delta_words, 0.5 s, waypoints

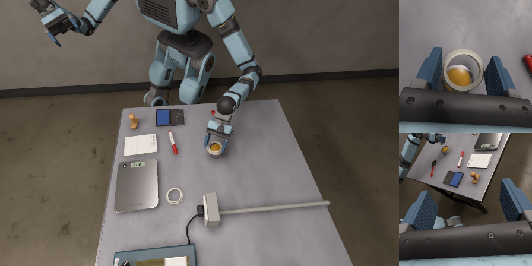R -551 468 860, 64 37 -68, -77 26 -58, 94. L 72 730 479, -23 77 -59, -93 0 37, 64. Camera 837, 1 80 60, 100 -1 0

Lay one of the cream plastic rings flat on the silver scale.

R right 0 L left 179 near 71 cw 25 close 5
